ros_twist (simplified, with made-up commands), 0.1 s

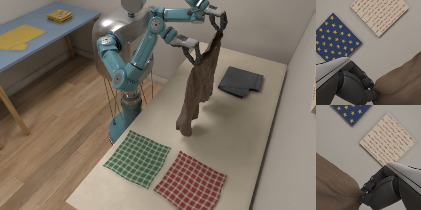R 573 -248 1293, 46 0 -89, 89 0 46, 0, tips 16 36 124, 22 49 125, 5 46 125. L 574 96 1292, 47 0 -88, -88 0 -47, 0, tips 16 -34 124, 21 -46 124, 3 -43 123. Base. Camera 833 -1048 1852, -35 62 -71, 87 49 0

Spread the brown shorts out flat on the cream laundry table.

right_twist: {linear: {x: 0.041, y: 0.001, z: -0.004}, angular: {x: 0.03, y: -0.11, z: 0.00}}
right_gripper: {position: 0.000}
right_thumb: {thumb_x: 0.000, thumb_y: 0.000, thumb_z: 0.000}
right_index: {index_x: 0.000, index_y: 0.000, index_z: 0.000}
right_middle: {middle_x: 0.000, middle_y: 0.000, middle_z: 0.000}
left_twist: {linear: {x: 0.040, y: -0.002, z: -0.004}, angular: {x: -0.05, y: -0.07, z: 0.00}}
left_gripper: {position: 0.000}
left_thumb: {thumb_x: 0.000, thumb_y: 0.000, thumb_z: 0.000}
left_index: {index_x: 0.000, index_y: 0.000, index_z: 0.000}
left_middle: {middle_x: 0.000, middle_y: 0.000, middle_z: 0.000}
cmd_vel: {linear: {x: 0.000, y: 0.000}, angular: {z: 0.00}}
